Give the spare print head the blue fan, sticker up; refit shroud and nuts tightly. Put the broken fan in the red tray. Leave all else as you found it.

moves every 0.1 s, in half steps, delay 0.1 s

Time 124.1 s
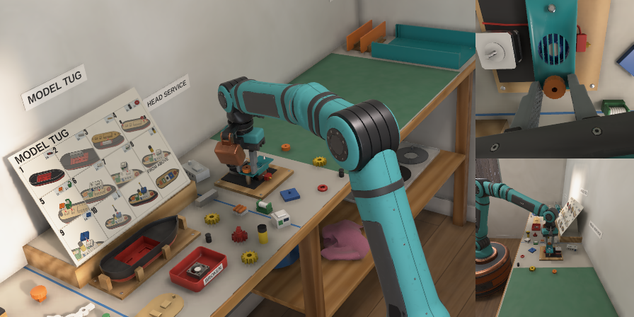C530 R480754672500600500594500467034

R500498500500416500500
R500498500500460500500
hold
hold
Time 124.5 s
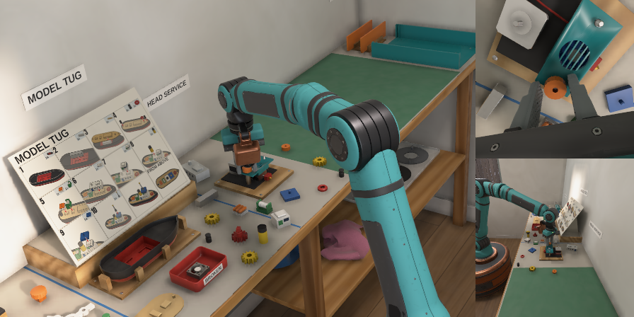C530 R480754672500600500599500514034

hold
R502496498500516500486
R502496498500536500500
R500496498500572500500
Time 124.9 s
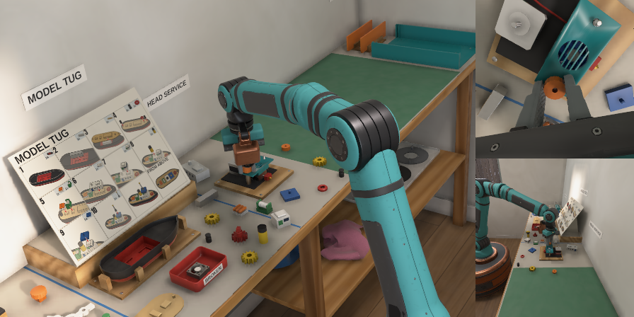C530 R480754672500600500600500509025

R500496498500604500500
R500496498500624500500
R500496498500630500500
R501496497500630500500
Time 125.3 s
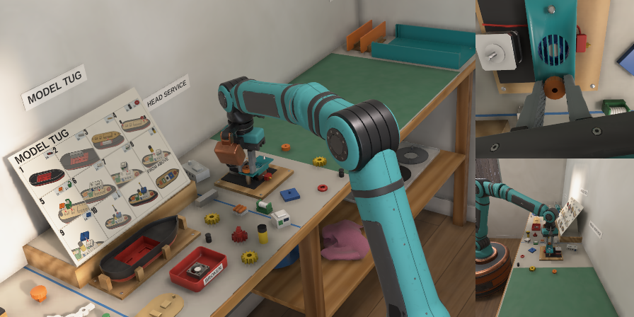C530 R480754672500600500585500447025

R500496497500632500500
R500496497500632500500
R499496497500632500500
R501496498500630500500
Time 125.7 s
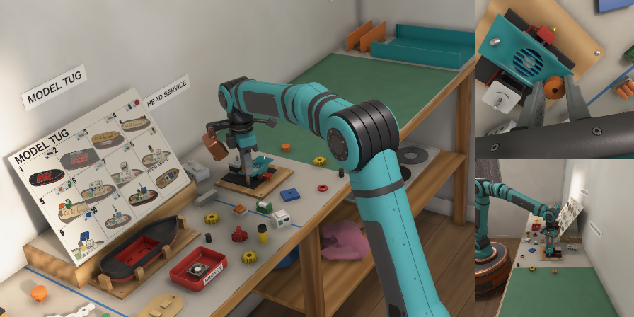C530 R481754672500600500518500402025

R500496498500630500500
R500496498500632500500
R499496498500632500500
R499496498500632500500
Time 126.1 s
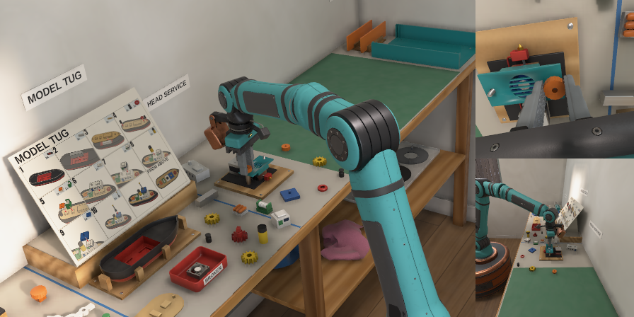C530 R481754672500600500431500427025

R499496499500630500500
R500496500500632500500
R501496498500632500500
R500496498500632500500
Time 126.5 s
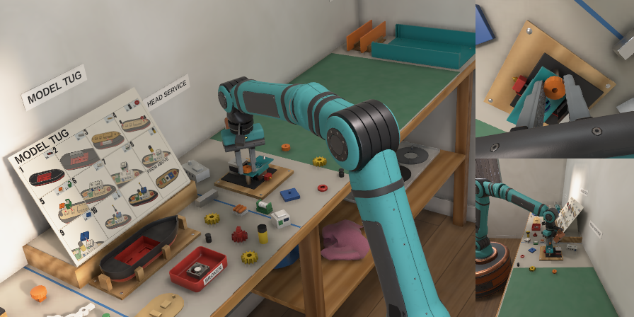C530 R480754672500600500400500492025

R500496498500630500500
R500496498500630500500
R499496498500632500500
R502496499500632500500
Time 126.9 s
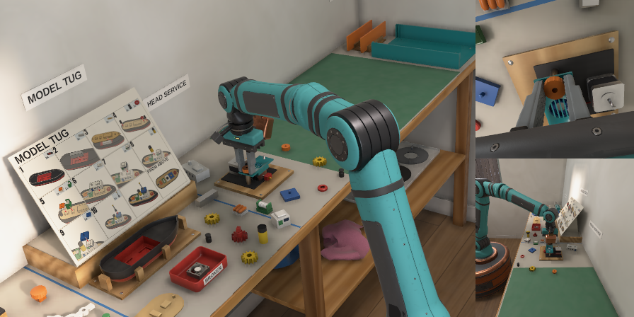C530 R480754672500600500427500568025

R501496498500632500500
R501496498500632500500
R501496498500632500500
R500496498500630500500
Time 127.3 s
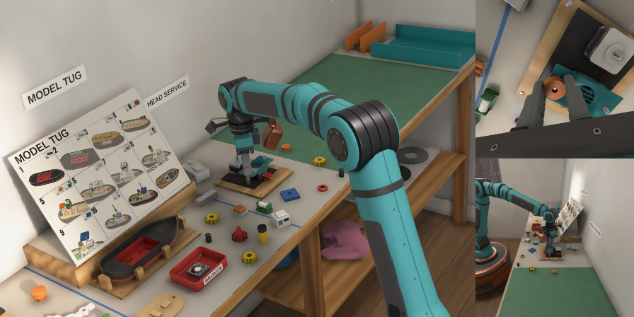C530 R480754672500600500502500600025

R502496498500622500500
R501496497500584500500
R501496497500542500500
hold
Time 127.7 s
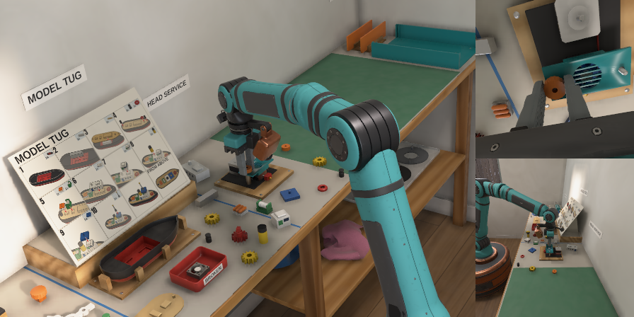C530 R480754672500600500563500578025

hold
hold
R500496497500484500510
R500496497500464500509
R502496499500426500500
